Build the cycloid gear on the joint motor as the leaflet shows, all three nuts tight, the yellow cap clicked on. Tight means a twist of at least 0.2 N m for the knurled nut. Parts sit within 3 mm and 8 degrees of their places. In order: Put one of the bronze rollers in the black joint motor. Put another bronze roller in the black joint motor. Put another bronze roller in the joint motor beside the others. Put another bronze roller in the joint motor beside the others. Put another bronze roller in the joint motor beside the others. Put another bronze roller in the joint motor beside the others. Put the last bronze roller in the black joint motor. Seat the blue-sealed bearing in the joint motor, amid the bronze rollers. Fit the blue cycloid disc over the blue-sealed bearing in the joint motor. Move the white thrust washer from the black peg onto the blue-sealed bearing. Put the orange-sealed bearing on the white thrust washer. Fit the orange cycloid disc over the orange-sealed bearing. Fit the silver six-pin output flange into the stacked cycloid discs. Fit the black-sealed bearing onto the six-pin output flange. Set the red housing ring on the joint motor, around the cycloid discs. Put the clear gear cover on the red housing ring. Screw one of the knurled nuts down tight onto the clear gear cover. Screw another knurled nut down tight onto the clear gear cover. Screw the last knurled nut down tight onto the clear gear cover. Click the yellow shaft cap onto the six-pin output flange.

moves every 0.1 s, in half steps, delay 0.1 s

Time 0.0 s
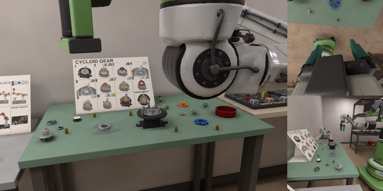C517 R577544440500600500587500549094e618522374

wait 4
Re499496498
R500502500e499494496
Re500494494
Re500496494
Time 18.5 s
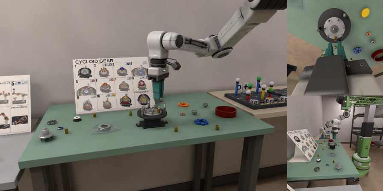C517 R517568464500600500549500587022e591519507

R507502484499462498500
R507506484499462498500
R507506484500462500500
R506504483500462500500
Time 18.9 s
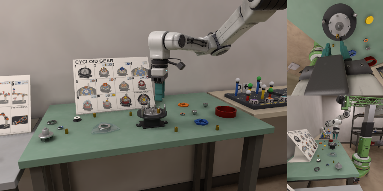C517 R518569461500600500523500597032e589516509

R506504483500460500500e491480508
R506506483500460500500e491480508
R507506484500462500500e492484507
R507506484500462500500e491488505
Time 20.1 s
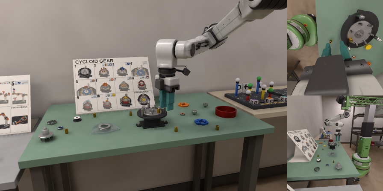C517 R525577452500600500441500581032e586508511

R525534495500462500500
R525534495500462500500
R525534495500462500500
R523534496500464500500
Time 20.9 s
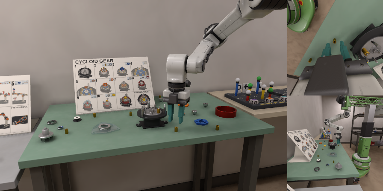C517 R534590450500600500410500544032e587507512

R503502501
hold
hold
R499512498
R499526498
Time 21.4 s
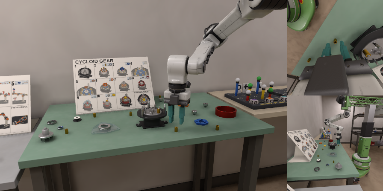C517 R534591450500600500409500542032e587507512

R499530498
R499526498
R499524498
R499520498
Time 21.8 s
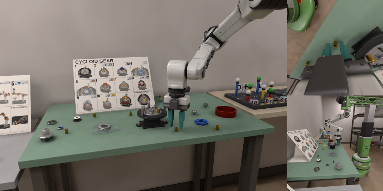C517 R534596450500600500409500542032e587510511

R500512500
hold
hold
R500498500498498501468
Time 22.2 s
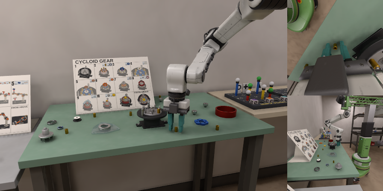C517 R534599450500600500409500542032e587512510

hold
R500500500500500500500
hold
hold
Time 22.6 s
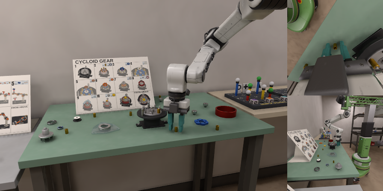C517 R534599450500600500409500541032e588511510

hold
hold
hold
hold
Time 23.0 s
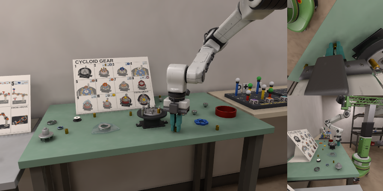C517 R534599450500600500409500541012e587511510

hold
R500476500e495482507
R497452502e492468514
R483430507e487454517
R468418513
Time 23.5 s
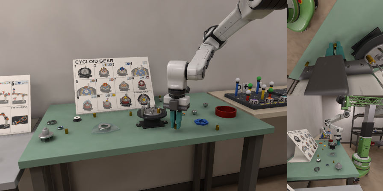C517 R534595450500600500409500541012e587508512

R448420522
R433432528
R426442532
R428450531
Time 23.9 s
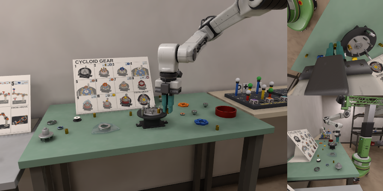C517 R524579455500600500409500541012e581497514

R440472524
R455496518
R475516512
R489526504
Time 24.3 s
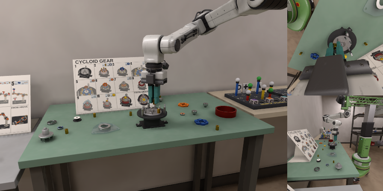C517 R511573460500600500409500541012e574492514

R498520501
hold
hold
hold
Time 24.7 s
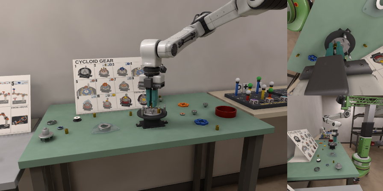C517 R510576461500600500409500541012e574494513

hold
R502502499e496494500
R502506499
R500510500
R500510500
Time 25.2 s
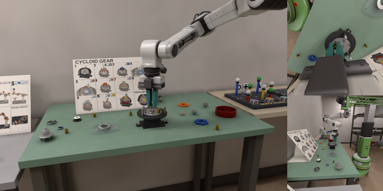C517 R510577461500600500409500541012e573494513

R500510500
R500510500
R500512500
R500510500
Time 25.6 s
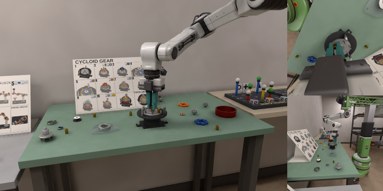C517 R510580461500600500409500541012e573495513

R500510500
R500510500
R500510500
R500510500
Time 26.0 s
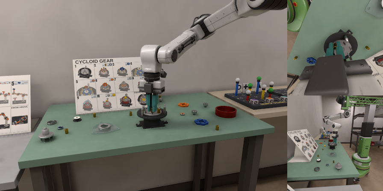C517 R510582461500600500409500541012e573497513

R500510500
R500508500500500500510
R500504500500500500505
hold
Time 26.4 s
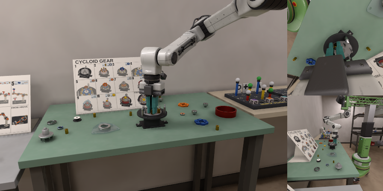C517 R510584461500600500409500541012e573498512

hold
hold
hold
hold
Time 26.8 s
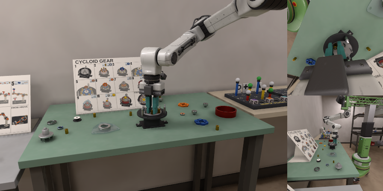C517 R510584461500600500409500541017e573498512

hold
R502478499
R500458500
R500442500
R495440503500500500515
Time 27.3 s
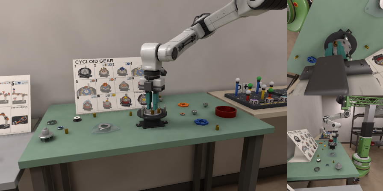C517 R510578461500600500409500541017e574496513

R474452519500498500500
R450474537499494498500e474466499
R435502553499492498500
R433524561500492500500
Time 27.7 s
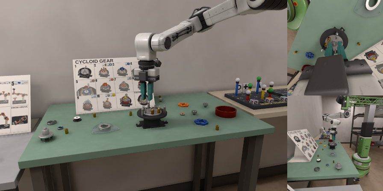C517 R503570466500600499408500539023e571489514

R443540569500494500500
R450546574501494502500
R459552578501494502500e485518490
R465554577
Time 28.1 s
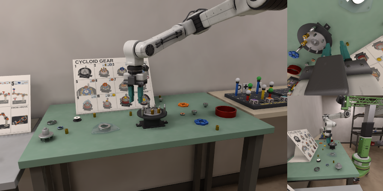C517 R491579481500600499406501534032e567491512

R472550573501496502500
R479544565
R485534547
R488522532502498499500
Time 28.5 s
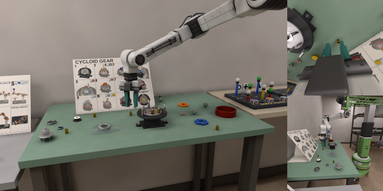C517 R485589495500600499405500532032e564496509

R494512515
hold
hold
R500498500
R500502500
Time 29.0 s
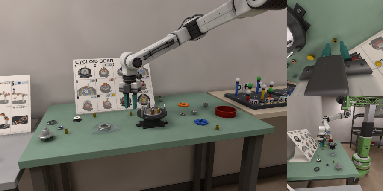C517 R484591498501600500405501531032e562498508

R500516500
R499534498e495514491
R498538497e491518489
R499532498e497518490
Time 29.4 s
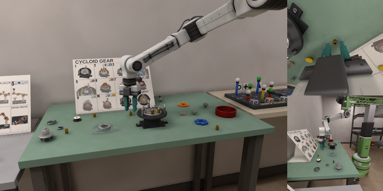C517 R484596498500600500405501531032e562500507

R502518499e500510496
hold
hold
R500500500500500500468
hold
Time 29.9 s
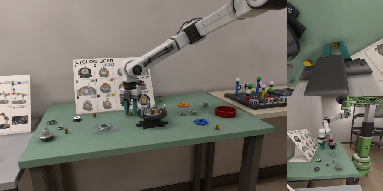C517 R484599498500600500405500531032e561502506

hold
hold
hold
hold
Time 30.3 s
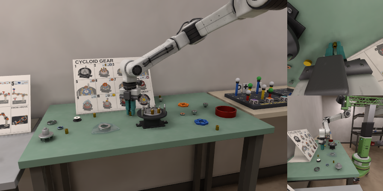C517 R484599498500600500405500531013e561502506

hold
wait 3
R502476499
R502452496
R509430483
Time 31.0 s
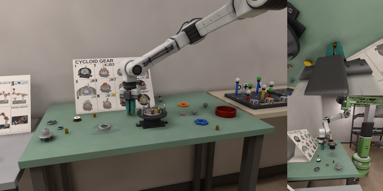C517 R484598498500600500405500531012e561501506

R520424466e523452524
R531428448e527452524
R541442431500500500500e527464519
R545452422e524476514
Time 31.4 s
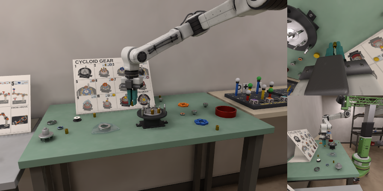C517 R488583491500600500405500531012e566492511

R548456418e519484510
R544460423e514484508
R542466428e507488505
R535486444e500498500
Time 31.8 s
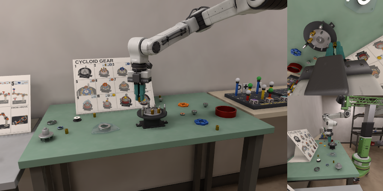C517 R498573475499600500405499531012e570488513

R525506458
R514522476
R506526490
R501518497
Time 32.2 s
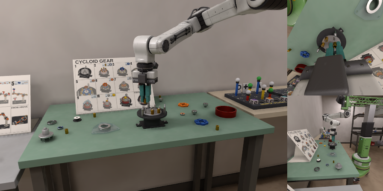C517 R503574466500600500405500531012e570489513

hold
R500500500
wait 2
R499502498
R499506498
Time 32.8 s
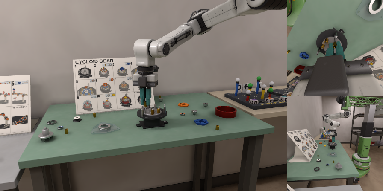C517 R503576465500600500405500531012e570491513

R499510498
R502510499
R502510499
R501510502
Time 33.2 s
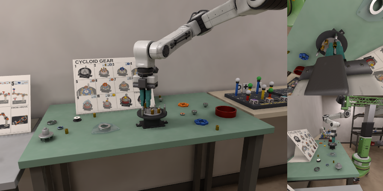C517 R503578465500600500405500531012e570492513

R500510500
R500510500
R500510500
R500510500
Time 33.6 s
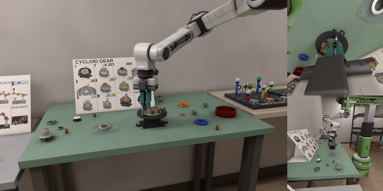C517 R503580465500600500405500531012e570494512

R500510500
R500510500
R500510500
R500510500500500500510
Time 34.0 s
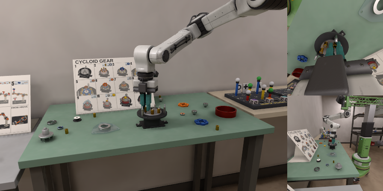C517 R503582465500600500405500531012e570495512

R500506500500500500505
hold
hold
hold
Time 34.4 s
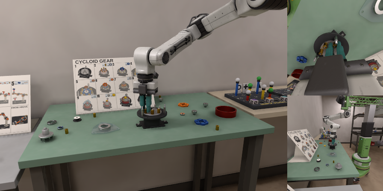C517 R503584465500600500405500531019e570496511

hold
hold
hold
R502476499
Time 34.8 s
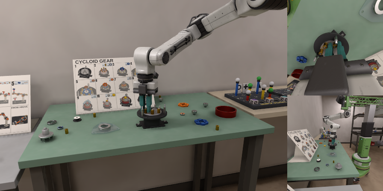C517 R503584465500600500405500531017e570496511

R500452500e500466509
R500434500e502454512
R502430503498504501515e509458511
R508446518497516502500e528474514
